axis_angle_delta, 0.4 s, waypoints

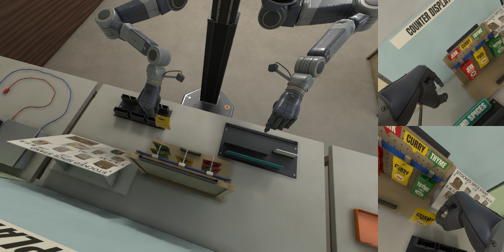R 544 -155 211, 12 2 -99, 98 -14 11, 0, tips 15 39 124, 17 52 125, 7 45 63, -10 42 56, -22 42 51. L 515 293 296, 40 -10 -91, -88 23 -42, 9, tips 15 -30 124, 15 -64 126, 6 -44 74, -10 -40 66, -22 -39 60. Base. Camera 870 99 874, -42 -13 -90, -29 96 0

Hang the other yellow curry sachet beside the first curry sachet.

right position: 7.4 14.5 -0.2; rotation: 0.96 0.26 -0.11 1.4; thumb: 0.1 0.9 -0.3; index: 0.1 -0.8 -0.3; middle: 0.0 0.0 0.0; ring: 0.0 0.0 0.0; little: 0.1 -0.1 0.1
left position: 0.0 0.1 0.0; thumb: 0.0 -0.1 0.0; index: 0.0 0.0 0.0; middle: 0.0 0.0 0.0; ring: 0.0 0.0 0.0; little: 0.0 0.0 0.0
base: 0.0 0.0 0.0
